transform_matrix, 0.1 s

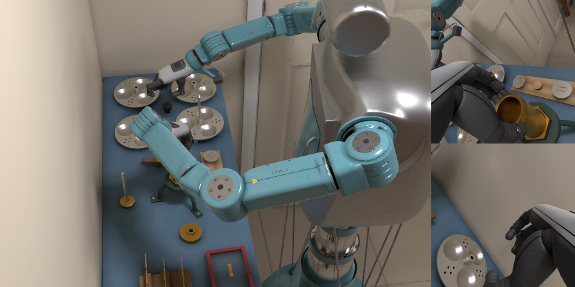R 508 -301 152, 34 -4 -94, 88 35 31, 35, tips 16 12 111, 15 81 112, 6 43 74. L 449 -41 172, 0 1 -100, 44 90 1, 44, tips 20 -17 124, 23 -77 125, 5 -75 125. Base. Camera 344 1093 1386, 0 -70 -72, -100 0 0
right matrix: -0.317 0.885 0.342 0.508 0.935 0.352 -0.045 -0.301 -0.160 0.305 -0.939 0.152; gripper: 0.035; thumb: 0.016 0.012 0.111; index: 0.015 0.081 0.112; middle: 0.006 0.043 0.074
left matrix: -0.896 0.444 0.000 0.449 0.443 0.896 0.007 -0.041 0.003 0.007 -1.000 0.172; gripper: 0.044; thumb: 0.020 -0.017 0.124; index: 0.023 -0.077 0.125; middle: 0.005 -0.075 0.125
base: 0.000 0.000 0.000

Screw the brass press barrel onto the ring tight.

right matrix: -0.317 0.884 0.342 0.508 0.935 0.352 -0.044 -0.301 -0.159 0.306 -0.939 0.152
left matrix: -0.665 0.747 0.004 0.447 0.747 0.665 0.006 -0.041 0.002 0.007 -1.000 0.172; gripper: 0.028; thumb: 0.014 -0.039 0.120; index: 0.023 -0.063 0.122; middle: 0.006 -0.065 0.122
